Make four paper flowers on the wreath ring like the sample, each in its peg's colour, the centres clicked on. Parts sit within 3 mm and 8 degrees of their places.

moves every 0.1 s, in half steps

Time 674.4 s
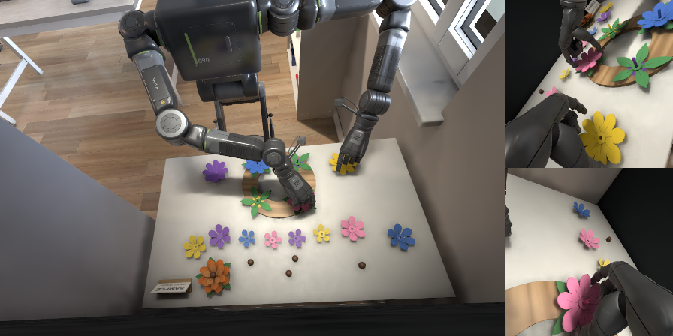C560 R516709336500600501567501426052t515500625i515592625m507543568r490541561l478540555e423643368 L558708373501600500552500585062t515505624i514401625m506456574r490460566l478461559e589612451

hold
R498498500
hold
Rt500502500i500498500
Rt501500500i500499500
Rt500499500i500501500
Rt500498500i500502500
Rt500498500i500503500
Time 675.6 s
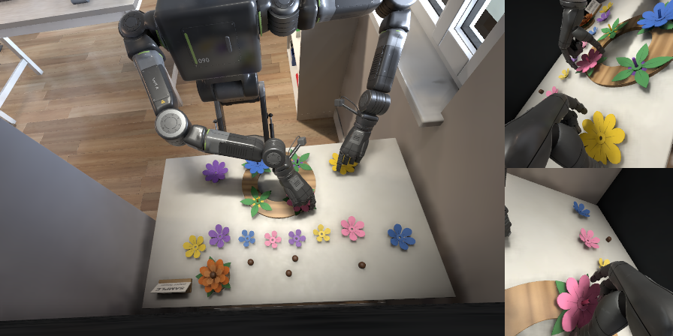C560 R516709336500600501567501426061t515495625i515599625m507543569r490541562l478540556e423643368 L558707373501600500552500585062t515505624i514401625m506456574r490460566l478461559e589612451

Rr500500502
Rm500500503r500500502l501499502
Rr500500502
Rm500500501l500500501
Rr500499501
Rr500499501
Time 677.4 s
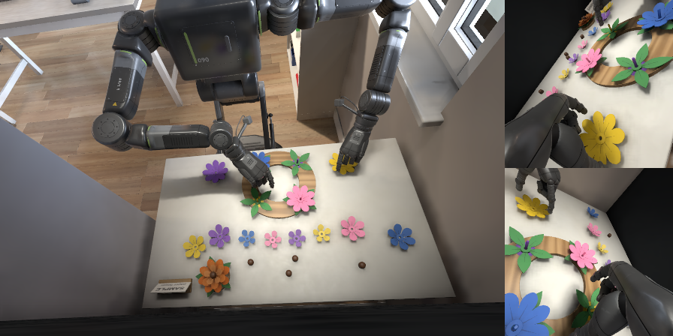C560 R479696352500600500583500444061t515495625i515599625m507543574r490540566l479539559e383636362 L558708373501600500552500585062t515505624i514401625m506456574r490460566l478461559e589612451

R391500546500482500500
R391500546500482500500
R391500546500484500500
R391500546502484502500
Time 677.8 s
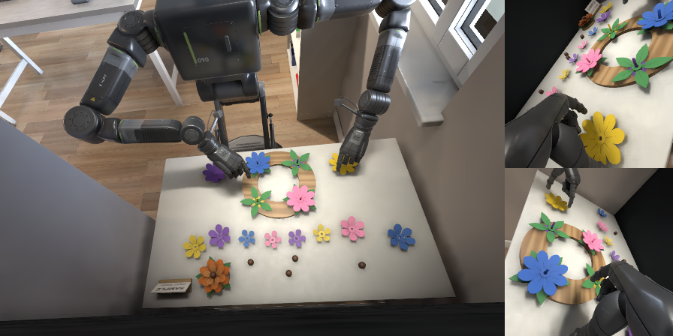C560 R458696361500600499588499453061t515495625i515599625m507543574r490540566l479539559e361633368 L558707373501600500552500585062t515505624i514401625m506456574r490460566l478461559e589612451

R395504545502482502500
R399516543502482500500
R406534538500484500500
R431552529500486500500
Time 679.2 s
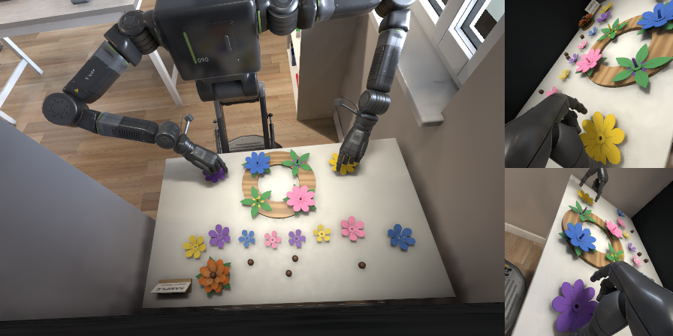C560 R436707370500600500595500468061t515495625i515599625m507543574r490540566l479539559e340631382 L558707373501600500552500585062t515505624i514401625m506456574r490460566l478461559e589612451

hold
hold
L502514500500498500500t500501500i500499500
L504528498t500502500i500497500
L502534498
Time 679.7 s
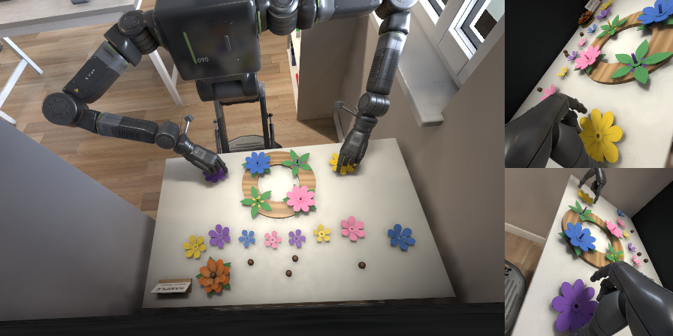C560 R436707370500600500595500468061t515495625i515599625m507543574r490540566l479539559e340631382 L559711373500600500551500586064t515507624i514399625m506456574r490460566l478461559e589613450

L500526498i501499500
L498516500
hold
L498498500500500500500
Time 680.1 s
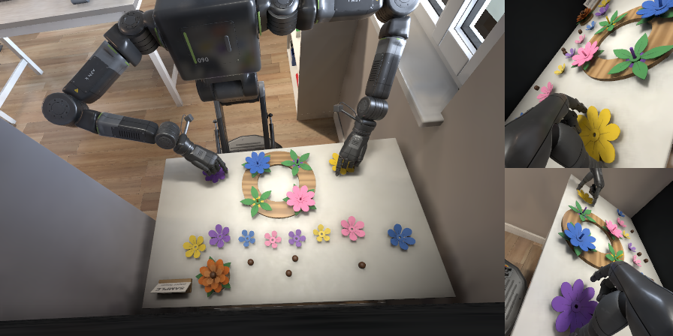C560 R436707370500600500595500468061t515495625i515599625m507543574r490540566l479539559e340631382 L559714372500600500551500586065t515507624i515399625m506456574r490460566l478461559e589614447

hold
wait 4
L500498498
hold
hold
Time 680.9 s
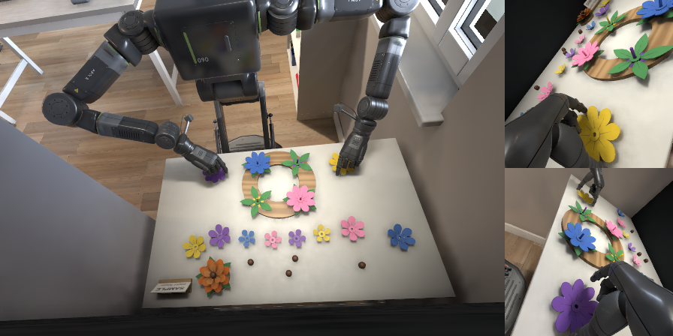C560 R436707370500600500595500468061t515495625i515599625m507543574r490540566l479539559e340631382 L559714372500600500551500586065t515507624i515399625m506456574r490460566l478461559e589614447

hold
Lt501496500i500505500
Lt501490500i500511500
Lt500496501i500503501
Lt500494501i500506501m500500498r500500498l501499499
Lm499500500r499500500l501500500
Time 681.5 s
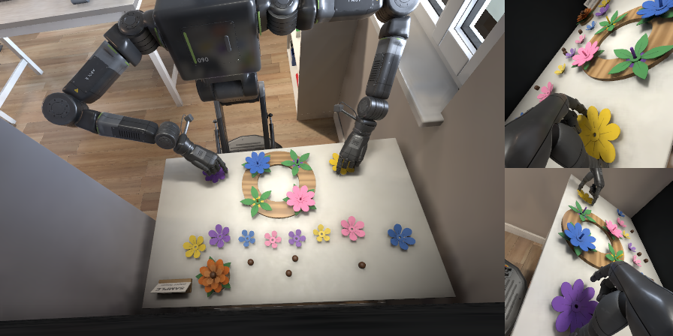C560 R436707370500600500595500468061t515495625i515599625m507543574r490540566l479539559e340631382 L559714372500600500551500586056t515501625i515405626m506456574r490460565l479461559e589614447

Lt500494500i500508500m500500498r500499498l500500498
Lm500500497r500499498l500500498
Li500505500r500500497
Lm500500497r500500497l501499498
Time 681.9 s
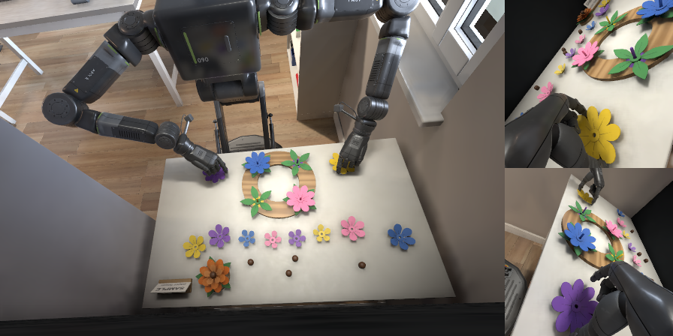C560 R436707370500600500595500468061t515495625i515599625m507543574r490540566l479539559e340631382 L559714372500600500551500586053t515500624i515408625m506456570r490460563l479461557e589614447

Ll500499498
hold
hold
L498468498
L492438497500502500500
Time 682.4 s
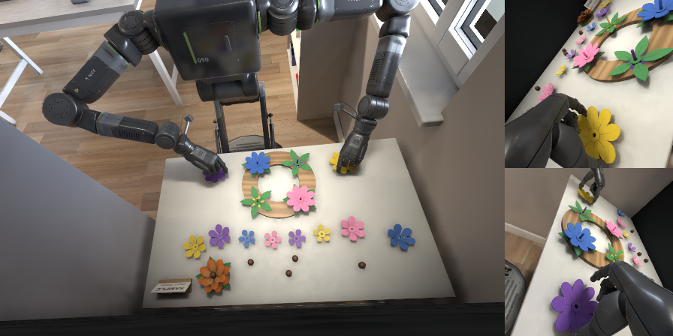C560 R436707370500600500595500468061t515495625i515599625m507543574r490540566l479539559e340631382 L559711372500600500551500586053t515500624i515408625m506456569r490459561l478460555e589613448

L466418484500506500500
L434422472500510500500
L404440458500510500500
L391464451502510500500
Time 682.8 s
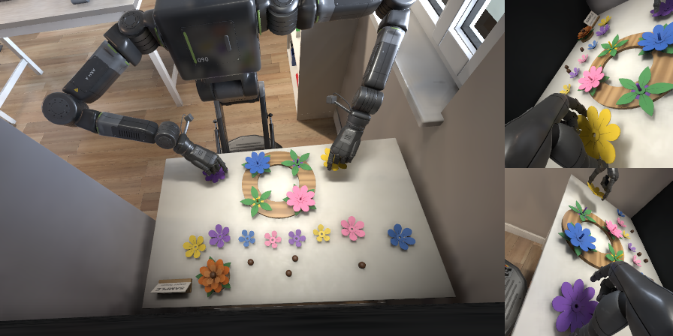C560 R436707370500600500595500468061t515495625i515599625m507543574r490540566l479539559e340631382 L546698367500600500556500583053t515500624i515408625m506456569r490459561l478460555e589612449

L385484448502510500500e499522409
L384492446500512500500e491518396
L383496448498512500500
L383498448500510500500
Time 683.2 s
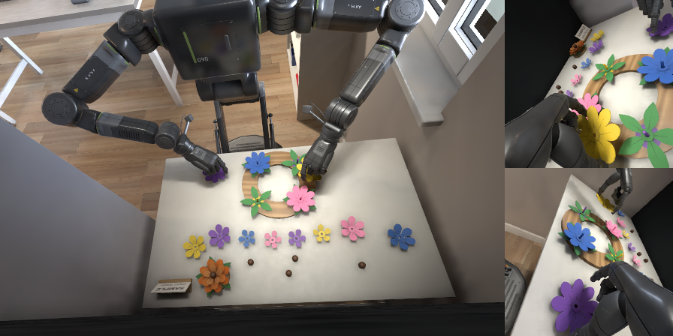C560 R436707369500600500595500468061t515495625i515599625m507543574r490540566l479539559e340631382 L524697356501600500563500578053t515500624i515408625m506456569r490459561l478460555e587616430

L383498450500510500500
L383498448500510500500
L385498450500510500500
L385498450500510500500e440520393
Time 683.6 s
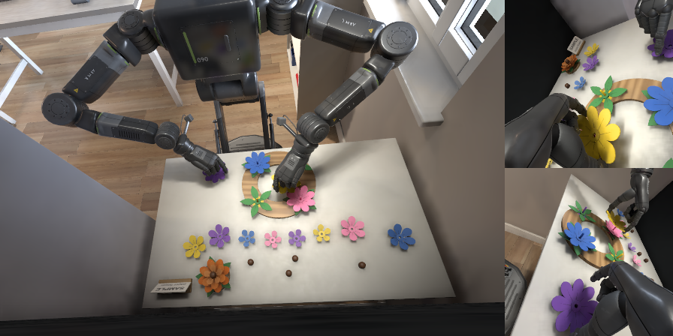C560 R436708369500600500595500468061t515495625i515599625m507543574r490540566l479539559e340631382 L501697346501600501568499574053t515500624i515408625m506456569r490459561l478460555e580622408

L385500450498512500500e433516398
L387502452498512500500
L406514459498510500500
L430522471500506500500
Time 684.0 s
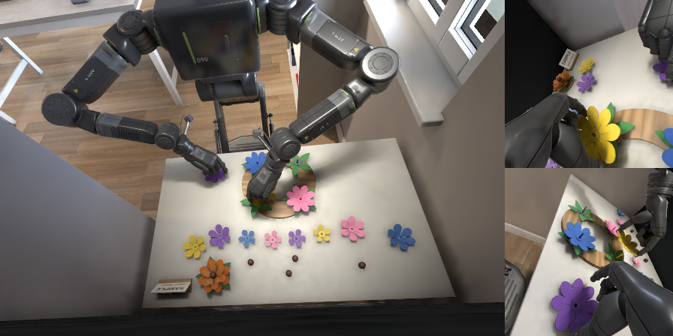C560 R436708369500600500595500468061t515495625i515599625m507543574r490540566l479539559e340631382 L481699337501600500573499568053t515500624i515408625m506456569r490459561l478460555e566625390

L462520485
L485506496498502502500
hold
hold
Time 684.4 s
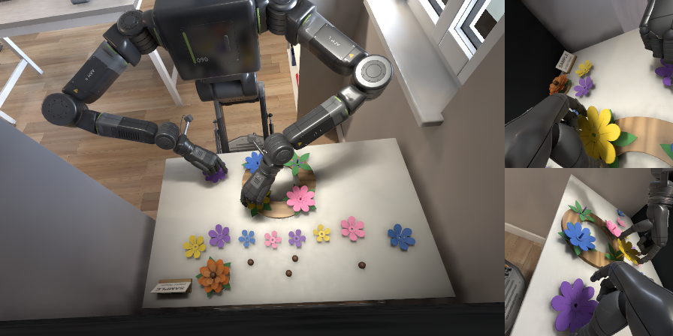C560 R436708369500600500595500468061t515495625i515599625m507543574r490540566l479539559e340631382 L478700336500600500574500567053t515500624i515408625m506456569r490459561l478460555e562628387

L502498502500500500500
hold
hold
R500514502t500498500i500502500 L500506502
R500528504 L502512504
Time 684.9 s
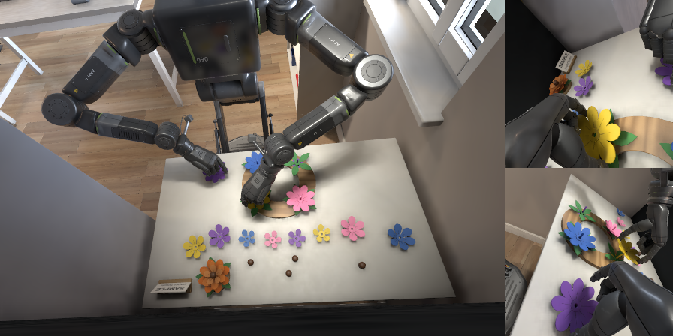C560 R436708369500600500595500468062t515494625i515600625m507543574r490540566l479539559e340631382 L478701336500600500574500568053t515500624i515408625m506456569r490459561l478460555e562628387

R500534504 L500516504
R500528502 L500516504
L500524502
R498506502498500502500 L500528502
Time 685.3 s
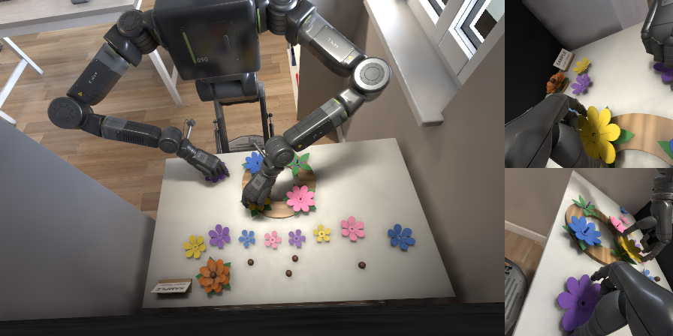C560 R436714370500600500595500468064t515493624i515601625m507543574r490540566l479539559e341635383 L478705336500600500574500568053t515500624i515408625m506456569r490459561l478460555e562630387

L500526502
R500498502 L500518502
L500508502
hold
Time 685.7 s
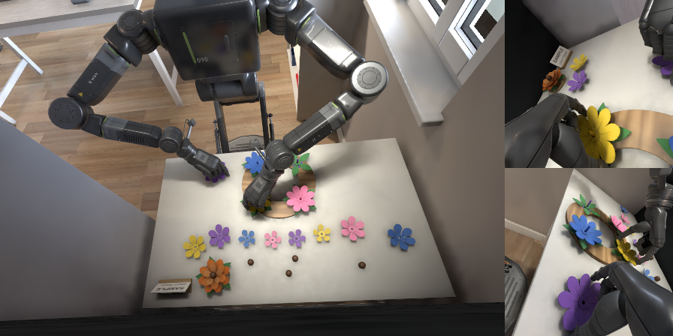C560 R436714370499600500595501468064t515493624i515601625m507543574r490540566l479539559e341635383 L478709336500600500574500567053t515500624i515408625m506456569r490459561l478460555e561632387

hold
hold
hold
hold
R502498504 L502498504
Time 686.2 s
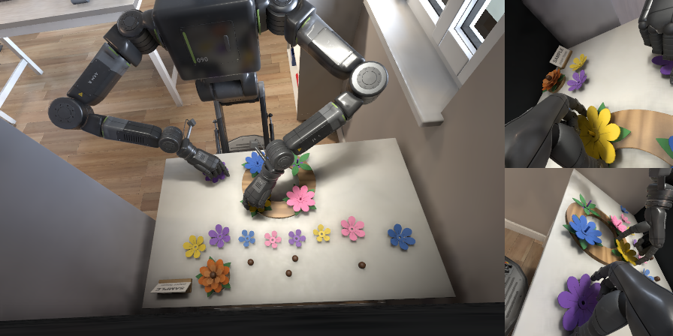C560 R436714370499600500595501468064t515493624i515601625m507543574r490540566l479539559e341635383 L478709336500600500574500567053t515500624i515408625m506456569r490459561l478460555e561632387

hold
hold
hold
Rt500502500i500496501 Lt499497500i500504500m500500499
Rt500507500i500490501 Lt500499500i500501500m500500499
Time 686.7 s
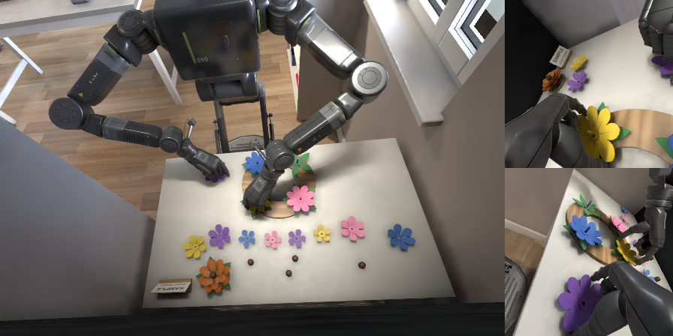C560 R436714370499600500595501468062t515494625i515599625m507543574r490540566l479539559e341635383 L478709336500600500574500567052t515499624i515408625m506456569r490459561l478460555e561632387

Rt500511500i500487500 Lt500501500i500499500m500500501
Rt500508500i500493500 Lt500502500i500499500m500500501
Rt500502500i500500501m500500499r500500499l500500499 Lt500503500i500498500
Rm500500497r500500498l500500498 Lt500503500i500498500
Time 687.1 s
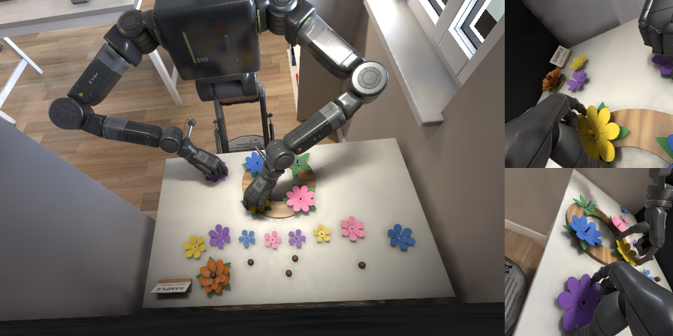C560 R436714370499600500595501468054t515500624i515594626m507543573r490540565l479539559e341635383 L479709336500600500574500568056t515502624i515405625m506456569r490459561l478460555e561632387

Rt500504500i500494500r500500497l500500497 Lt500504500i500495500r500500501l500500501
Rm500500497r500500497 Lm500500503r500500502l500500502
Rm500500497l500501498 Li500498500m500500504r500501503l501501503
Rt500505501r500501498 Lm500500504r500500502l501501503
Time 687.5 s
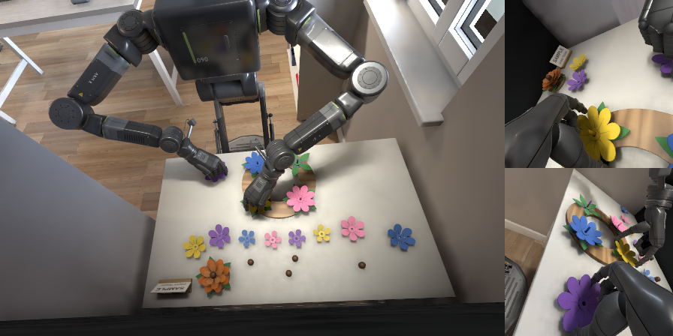C560 R436714370499600500595501468053t515500624i514591625m507543569r490540562l478540556e341635383 L479709336500600500574500568061t515505624i515401625m506457572r490460563l479460558e561632387

Rl500501499 Lr500500502
Lr500500502
Lm500500501l500500501
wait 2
R500474502 L500470502500498500500
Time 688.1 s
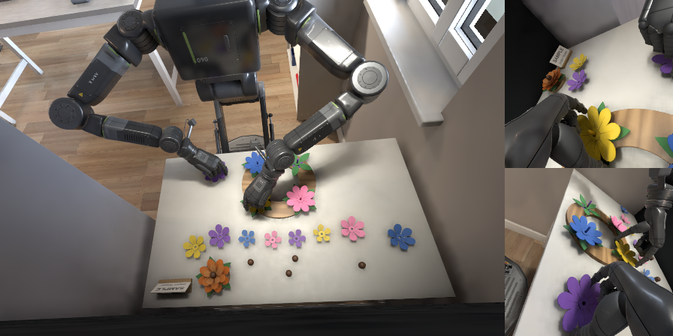C560 R436714370499600500595501468053t515500625i514592625m507543569r490541561l478541555e341635383 L479709336500600500574500568061t515505624i515401625m506457574r490460566l479461560e561632387

R502448502500502500500 L506444499500492500500e514470502
R514420502500508498500 L531434490498480500500e526466513
R531414504500512500500 L562448482500468500500
R561428504500516500500 L585470473500460500500
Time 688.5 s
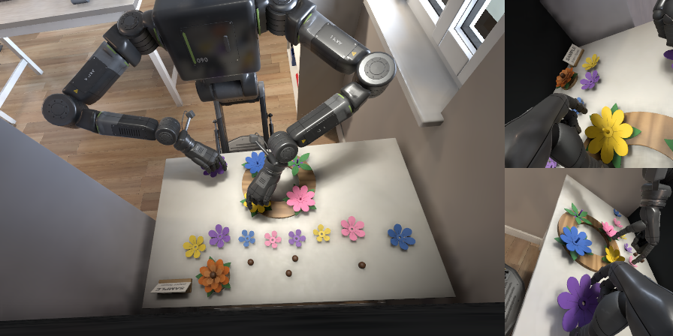C560 R438702370500600500593500463053t515500625i514592625m507543569r490541561l478541555e341631381 L484699335500600500565500576061t515505624i515401625m506457574r490460566l479461560e565627390

R587452505500516500500 L597486468500458500500
R604478507500518500500 L601498467500458500500
R608490507500518500500 L601500467500458500500
R610498508500518500500 L601498467500458500500e524492531
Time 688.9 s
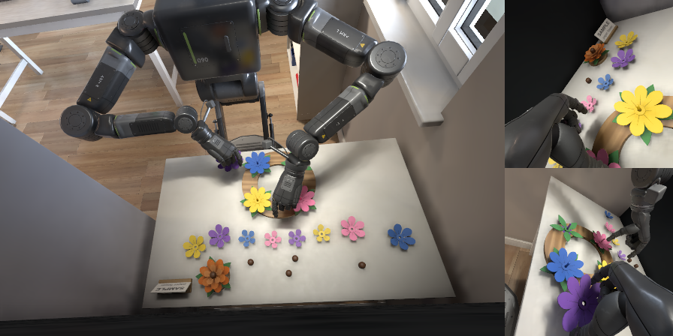C560 R457696371499600500588501453053t515500625i514592625m507543568r490541561l478541555e357637371 L503698328500600500542500591061t515505624i515401625m506457574r490460566l479461560e572627398

R608498507500518500500 L599498467500458500500e519490526
R606498509498518500500 L599496467500458498500e517494524
R606498509498518498500 L599498469500458498500e515498522
R608498509498516498500 L599498467500458498500e510498515
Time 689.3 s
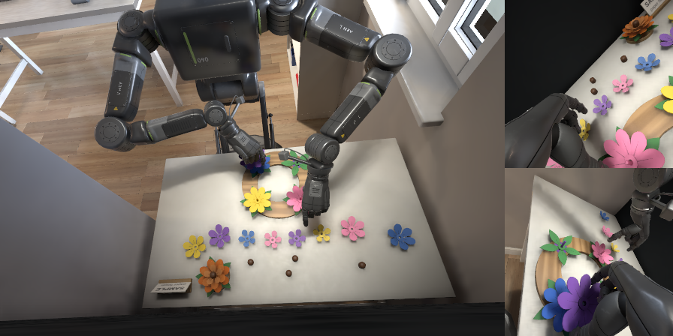C560 R478696372499600500582501443053t515500625i514592625m507543568r490541561l478541555e381644366 L522698322500600501515499599061t515505624i515401625m506457574r490460566l479461560e576625403

R608498507500516498500 L599498467500458500500e507494511
R606496507500516500500 L597498468500458500500
R604498509500518500500 L597500468500458498500
R604502509498518498500 L595512470500458498500
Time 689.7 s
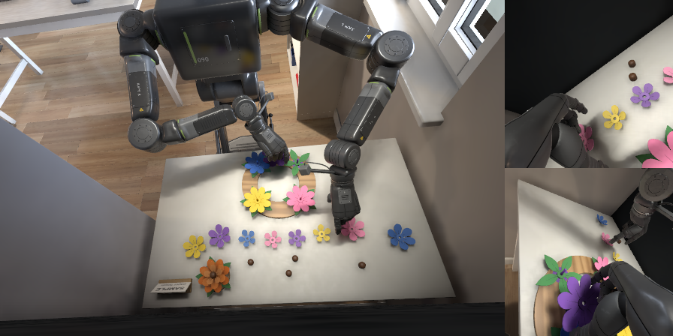C560 R499696373499600501575501434053t515500625i514592625m507543568r490541561l478541555e404647366 L542698315500600501486499599061t515505624i515401625m506457574r490460566l479461560e577625404

R602508507498518498500 L587526471500458498500
R581518506498514498500 L568542477500462498500
R555526505500510500500 L541550487498470498500
R525520503500506498500 L518536496498482498500
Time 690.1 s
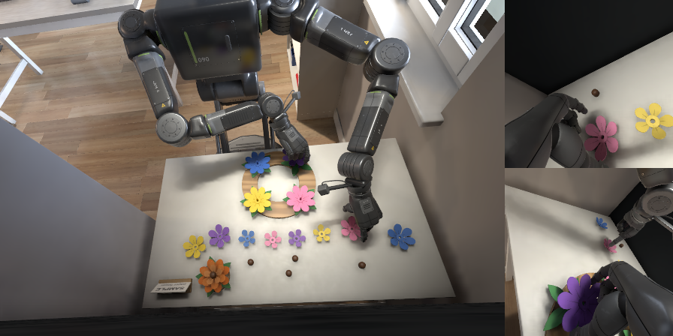C560 R516699374499600500568501427053t515500625i514592625m507543568r490541561l478541555e422649371 L556705310500600501462499593061t515505624i515401625m506457574r490460566l479461560e574629402

hold
R498498502 L498498500500498500500
hold
hold
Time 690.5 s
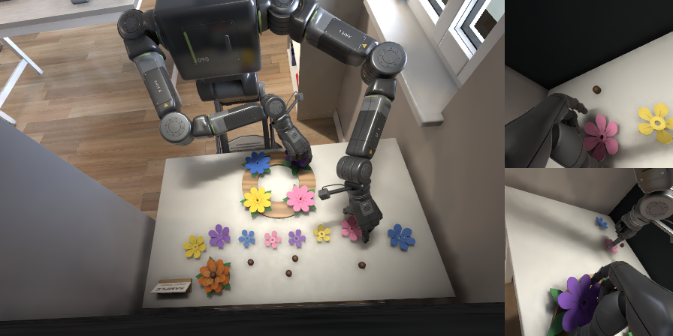C560 R517700375500600500567500426053t515500625i514592625m507543568r490541561l478541555e423649372 L557708310500600501459499591061t515505624i515401625m506457574r490460566l479461560e573630401

hold
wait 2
L496496500
R496498500 L496496500
hold
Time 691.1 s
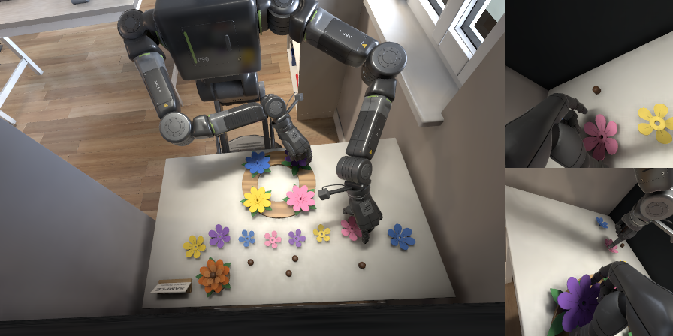C560 R517701374500600500567500426053t515500625i514592625m507543568r490541561l478541555e423649372 L557708310500600501459499591061t515505624i515401625m506457574r490460566l479461560e573630401

hold
hold
R496502502e503512508 L496510502498500500500t500497500i500504500
R496510502e501522512 L494522503t500495500i500507500
R496516502500500502500e500528516 L496528502t500495500e493510493
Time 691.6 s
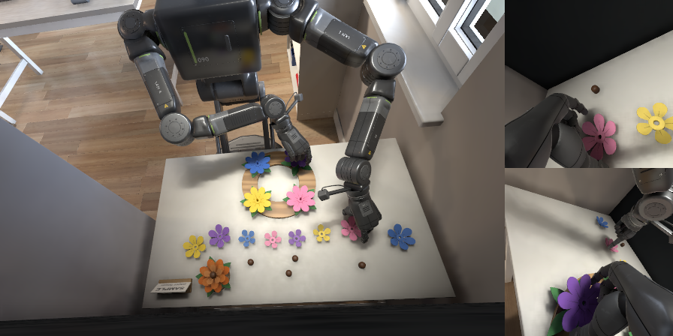C560 R516702374500600500567500426053t515500625i514592625m507543568r490541561l478541555e422651373 L556710310500600500459500591057t515502624i515405625m506457574r490460566l479461560e573631401

R498516502e502526516 L496522500t500495500i500505500e493506493
R498520502 L498512500t500498500i500504500
R498528502 Lt500495501i500506501m500500498r500500498l500500498
R498526502 Lt500499500i500501500m500500499r500500501l501500500
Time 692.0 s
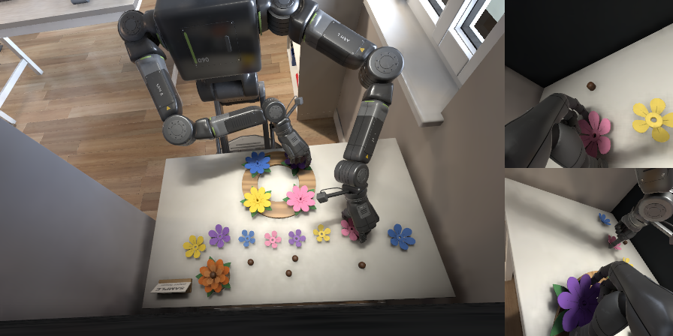C560 R516706374499600500567501426052t515500625i514592625m507543568r490541561l478541555e422655375 L556714310500600500459500591049t515498625i515411625m506457574r490460565l479461559e572632400

R498518502 Lt500499500i500498500m500500501r500500501
R498508502 Li500497500m500500501l500500501
hold
hold
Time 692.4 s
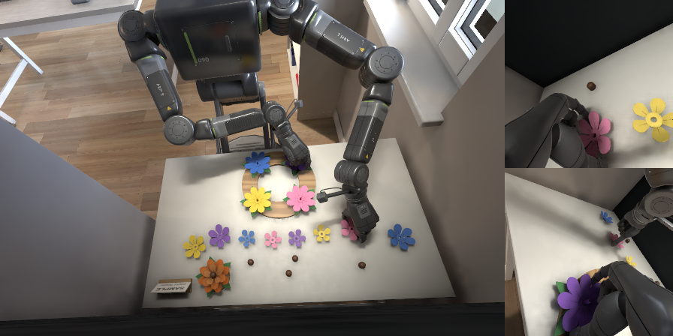C560 R516709375499600500567501426052t515500625i514592625m507543568r490541561l478541555e422656376 L556713310500600500459500591049t515497625i515410625m506457574r490460566l479461560e572632400

hold
Rt500503500i501497501 Lt500498500i500502500
Rt500501500i500499500 Lt500493500i500508500
Rt500499500i500501500 Lt500489500i500511500
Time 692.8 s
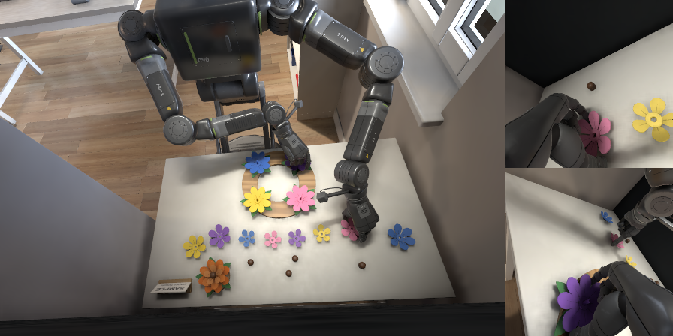C560 R516709375499600500567501426053t514500624i515593625m507543568r490541561l478541555e422656376 L556713310500600500459500591043t515493625i515414626m506456574r490460566l479461560e572632400

Rt500498500 Lt500497500i500503500m500500499r500500499l500500499
Rt500498500i500502500 Lt500502500m500500501l501500500
Rt500497500i500502500 Lt500498500i500504500m500500499l500500499
Rt500497500i500504500 Lm500500497r500499498l500500498
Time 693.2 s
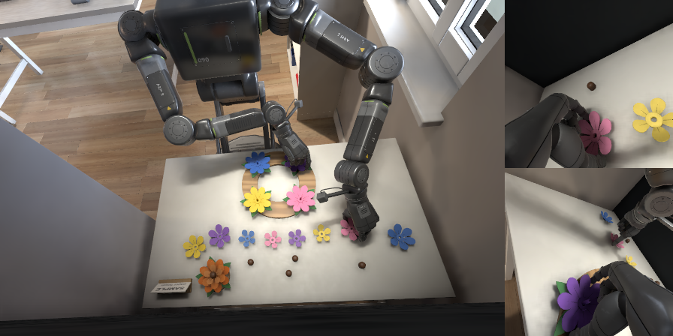C560 R516709375499600500567501426057t514497624i514595625m507543568r490541561l478541555e422656376 L556713310500600500459500591040t515492625i515417626m506456574r490460565l479461559e572632400

Ri500504500m500500502r500500502l500500501 Lr500500497l500500497
Rm500500504l501499503 Lt500496500m500500497
Rm500500505r500499503 Li501504500m500500497r500500497l501499498
Rt501500500r500500502l501499503
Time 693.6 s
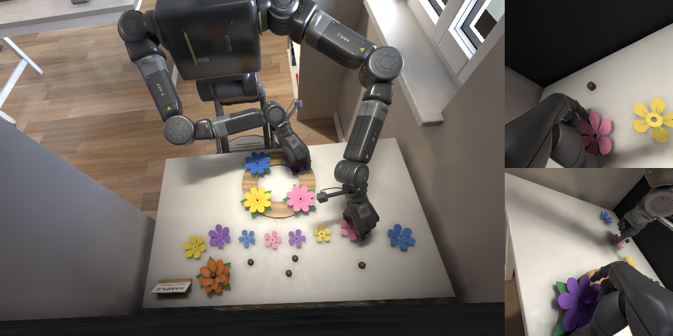C560 R516709375499600500567501426061t514495624i514599625m507543573r490540564l479540558e422656376 L556713310500600500459500591039t515491625i515418626m506456570r490460562l479460556e572632400

Rr500500502 Ll500499499
Ri501500500r500500502
hold
hold
R498470500 L498486502
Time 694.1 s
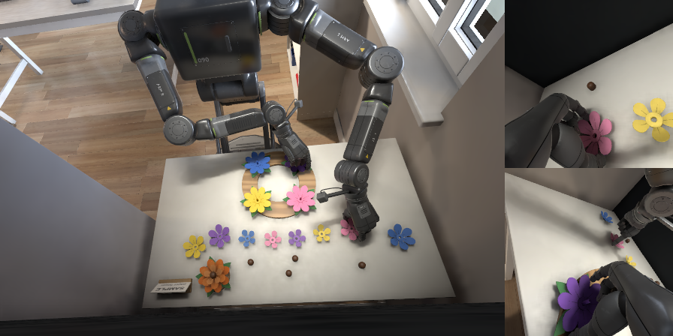C560 R516709375499600500567501426061t515495624i515599625m507543574r491540566l479539559e422656376 L556713310500600500459500591039t515491625i516418626m506456569r490459561l478460555e572632400

R494442497 L498474502
R475426479m500500501e479472474 L498456502500498500500
R452434458e454476470 L494448503500496500500
R430458436 L485442508500494498500
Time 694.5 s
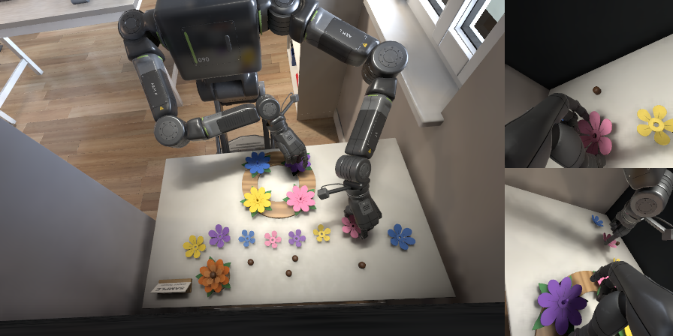C560 R511696369499600500567500426061t515495624i515599625m507543574r491540566l479539559e418652372 L556706310500600500457500590039t515491625i516418626m506456569r490459561l478460555e574629401

R418480424 L474444515500492498500
R409496419500502500500 L463454527500492500500
R409498417 L454462532500492500500
R411498418 L448476537500490500500
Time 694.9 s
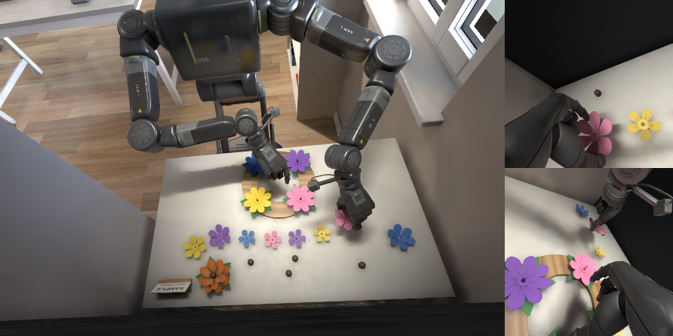C560 R494695353499600500567501426061t515495624i515599625m507543575r491540566l479539559e400648366 L549698315500600500452500588039t515491625i516418626m506456569r490459561l478460555e575627403

R411496416e415486495 L446482537500490500500
R411498418e417486498 L444490537502490500500
R409500419500502500500 L442494537502492500500
R411498418 L442498537502492500500e493502489
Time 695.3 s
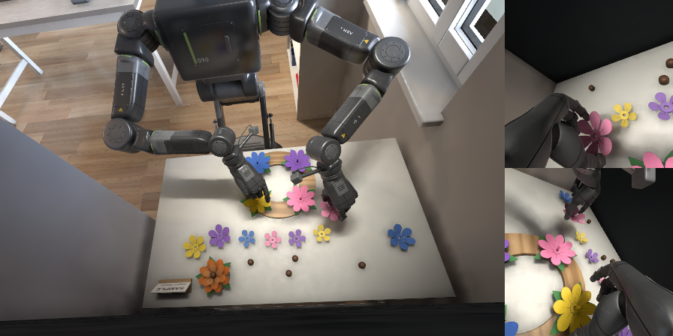C560 R477695337499600500566501425061t515495624i515599625m507543575r491540566l479539559e384645365 L538696322500600500447500585039t515491625i516418626m506456569r490459561l478460555e575627402

R411498418 L444498537500490500500e490502487
R413498418 L444496537500490500500
R411498418 L442498539500490500500
R411496418500502498500 L444500537500492500500
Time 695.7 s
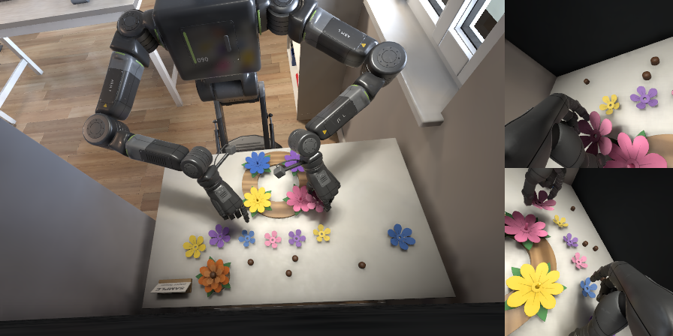C560 R460695321499600500566501425061t515495624i515599625m507543575r491540566l479539559e372640366 L528696329500600500441500581039t515491625i516418626m506456569r490460561l478460555e573629399

R413500420 L444502535500492500500
R418516424 L448506535502492500500
R430536436 L454510532502492500500
R455556461 L465514525
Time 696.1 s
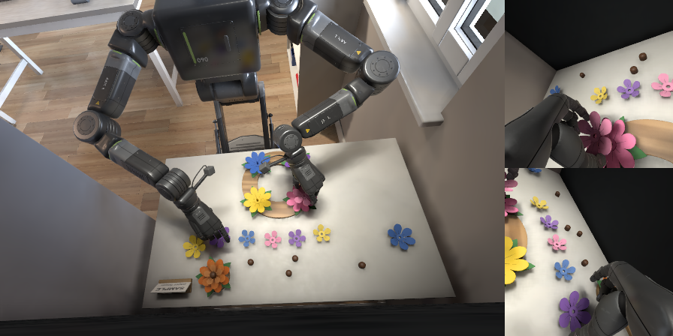C560 R446700307500600500566500425061t515495624i515599625m507543575r491540566l479539559e365638368 L518698335500600500437500578039t515491625i516418626m506456569r490460561l478460555e569632396

R480564484 L478516517500496500500
R498544500 L489512509
L497504504500498500500e497498494
hold
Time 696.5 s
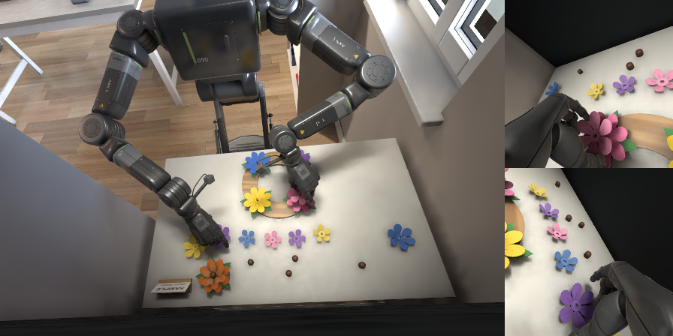C560 R445707306500600500566500425061t515495624i515599625m507543575r491540566l479539559e367641369 L516700336500600500436500577039t515491625i516418626m506456569r490460561l478460555e567634394

hold
hold
R500514502t500505500i500494500 L500502498500498500500
R500528504500502500500 L502508498
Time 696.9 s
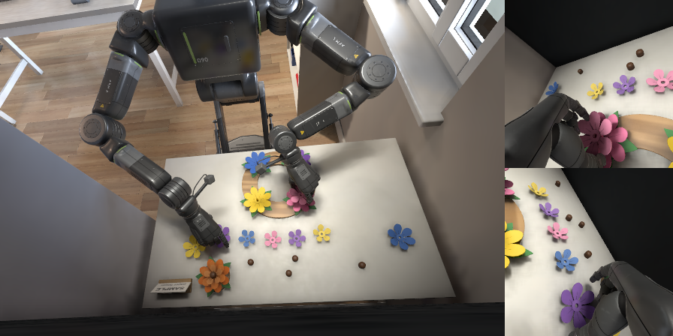C560 R445709306500600500566500424057t515498625i515596625m507543575r491540566l479539559e367642369 L516700336500600500435500576039t515491625i516418626m506456569r490460561l478460555e567634394

R500534504i500494500 L502514498
R500524502t500504500i500496500 L500516500
R498514502498500500500t500504500i500495500m500500499r500500499 L498514502498500500500
Rt500501500i500498500m499500500r499500500 L498512502
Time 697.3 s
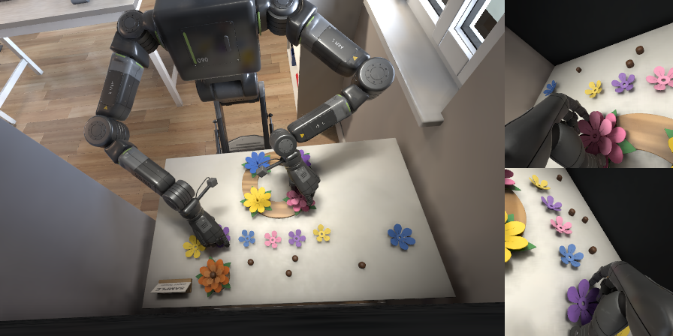C560 R445714306500600500565500424048t515503625i515589625m507543574r491540566l479539559e368644370 L516704336500600500435500576039t515491625i516418626m506456569r490460561l478460555e566635394

Rt500501500 L498512502
L498512502
L498508502
hold
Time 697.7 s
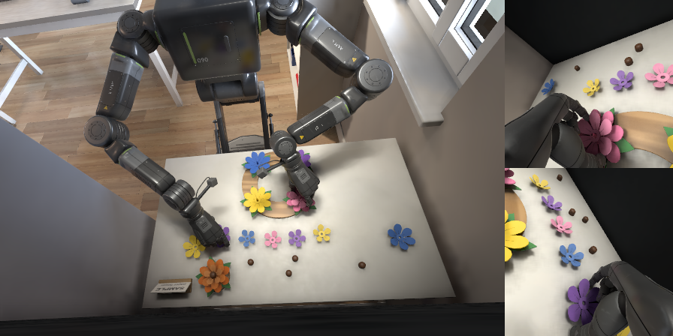C560 R445714306500600500565500424048t515503625i515590625m506543574r490540566l479539560e368645370 L516706336500600500435500576039t515491625i516418626m506456569r490460561l478460555e566637394

Rm501500500
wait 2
Rt500505500i500494500 Li500503500
Rt500510500 Lt500499500i499499500m500500502r500500502l500500501
Rt500511500i500494500 Lt500503500i499495500m500500505r500501503l501502503
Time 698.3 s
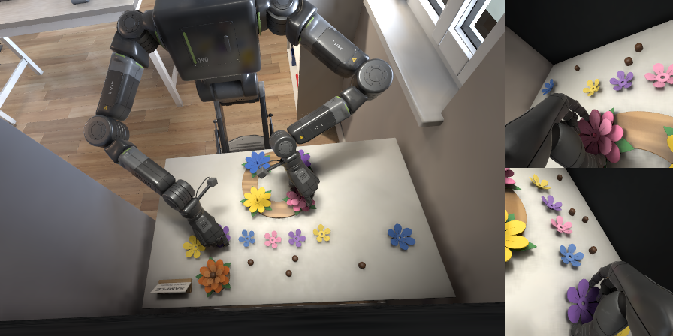C560 R445714306500600500565500424040t515509625i515585625m507543574r490540566l479539560e368645370 L516706336500600500435500576039t515491625i515417626m506456570r490460562l478460556e566637394

Rt500504500i500494500 Lt500504500i500494500m500500505l500501504
Rt500499500i500497500 Li500495500r500500502
Rt500501500i500494500m500500498r500501498l500500498 Lr500500502
R500484500i500496500m500500497r500500497 L500488502
